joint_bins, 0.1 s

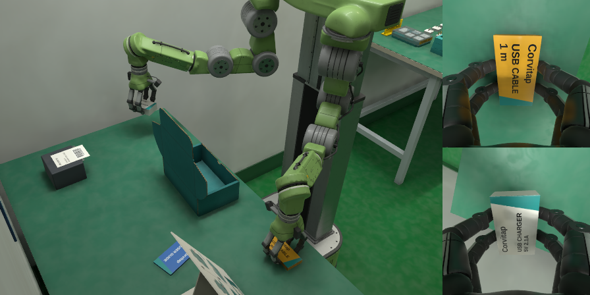R joints 24 -10 90 33 59 -147 6, 487 -376 918, 1 -1 -100, 87 50 0, 50, tips 18 -33 146, 18 33 146, -18 33 146, -18 -33 146. L joints 31 -18 70 55 52 -137 19, 429 406 814, 0 0 -100, -100 2 0, 50, tips 18 34 146, 18 -33 146, -18 -32 146, -18 34 146. Torso joints 658. Base. Camera 1039 967 1830, -45 -65 -62, -83 56 1

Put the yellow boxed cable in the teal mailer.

119 119 129 139 134 122 130 71 128 128 128 128 128 128 128 129 129 128 128 128 128 127 133 126 131 123 132 72 128 128 128 128 129 128 128 128 128 128 128 128 130 128 128 128
